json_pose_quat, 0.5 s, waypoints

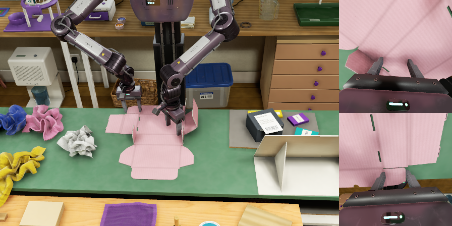R 358 -137 15, 0 7 -100, 0 -100 -7, 57. L 480 62 15, 0 1 -100, -76 -65 0, 68. Base. Camera 1765 204 1203, -76 -9 -65, -8 100 -5
{"right": {"position": [0.358, -0.137, 0.015], "rotation": [0.034, -0.999, -0.002, -0.001], "gripper": 0.057}, "left": {"position": [0.480, 0.062, 0.015], "rotation": [0.002, -0.907, 0.421, 0.002], "gripper": 0.068}, "base": [0.000, 0.000, 0.000]}

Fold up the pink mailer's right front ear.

{"right": {"position": [0.359, -0.121, 0.043], "rotation": [0.042, -0.999, -0.003, -0.001], "gripper": 0.056}, "left": {"position": [0.480, 0.062, 0.001], "rotation": [0.001, -0.908, 0.419, 0.000]}}
